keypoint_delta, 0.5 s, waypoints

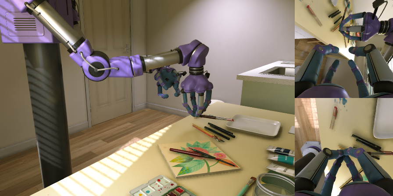R 220 309 928, 8 99 10, 12 9 -99, 3, tips 0 -11 177, 12 -3 178, -2 11 178, -12 2 178. L 120 243 1082, 13 38 -92, 64 -74 -22, 50, tips 0 35 179, 34 0 179, 0 -35 179, -35 0 179. Camera 1117, 0 25 97, 100 0 0

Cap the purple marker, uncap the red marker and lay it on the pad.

R543506517488503481475501491t500519487i471502479m502471479r531498478 L500500500497503501503497499t500501499i499499500m501501499r500500500
